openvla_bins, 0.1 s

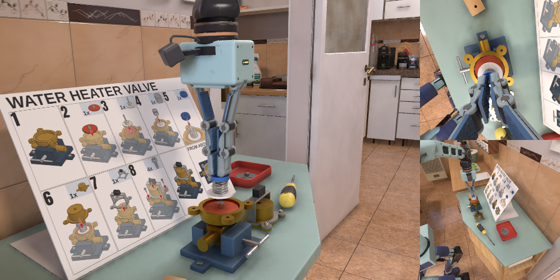R 15 35 566, 3 97 23, -83 -11 55, 4. Base. Camera 1157, -3 -97 -23

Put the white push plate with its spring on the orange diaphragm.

128 130 127 128 128 128 0 128 128 128
